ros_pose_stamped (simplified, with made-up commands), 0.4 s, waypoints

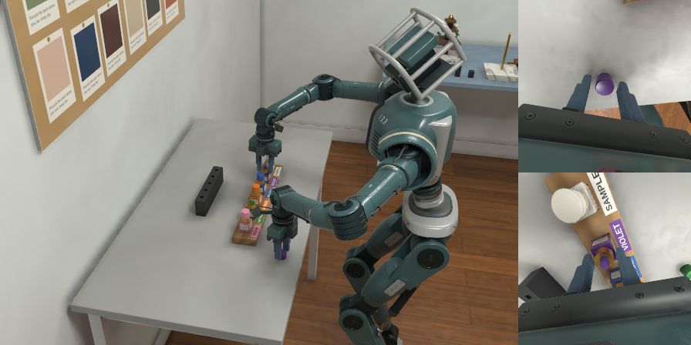R 520 -71 81, 0 0 -100, -98 21 0, 35. L 382 308 25, -1 -1 -100, -34 -94 1, 40. Base. Camera 141 1683 1208, 19 -82 -54, -98 -22 0
right_pose: {position: {x: 0.5198, y: -0.0710, z: 0.0812}, orientation: {x: -0.629, y: 0.778, z: 0.001, w: 0.002}}
right_gripper: {position: 0.0350}
left_pose: {position: {x: 0.3821, y: 0.3077, z: 0.0248}, orientation: {x: 0.985, y: -0.173, z: -0.003, w: 0.004}}
left_gripper: {position: 0.0400}
base: {forward: 0.0000, left: 0.0000, turn_left: 0.000}

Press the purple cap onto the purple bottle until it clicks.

right_pose: {position: {x: 0.5198, y: -0.0711, z: 0.0812}, orientation: {x: -0.629, y: 0.778, z: 0.001, w: 0.002}}
left_pose: {position: {x: 0.3828, y: 0.3077, z: 0.0209}, orientation: {x: 0.985, y: -0.173, z: -0.002, w: 0.004}}
left_gripper: {position: 0.0000}
